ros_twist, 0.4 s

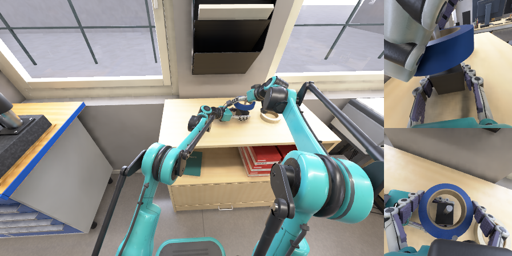R 744 -326 510, 70 12 -70, 16 -99 -1, 110. L 724 -343 437, 24 -94 -23, -97 -24 0, 59. Camera 57 -6 967, 73 -3 -69, -5 -100 0

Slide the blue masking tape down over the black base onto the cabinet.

right_twist: {linear: {x: 0.003, y: -0.001, z: -0.053}, angular: {x: 0.01, y: 0.02, z: 0.03}}
right_gripper: {position: 0.100}
left_twist: {linear: {x: 0.000, y: 0.000, z: 0.000}, angular: {x: 0.00, y: 0.00, z: 0.00}}
left_gripper: {position: 0.049}
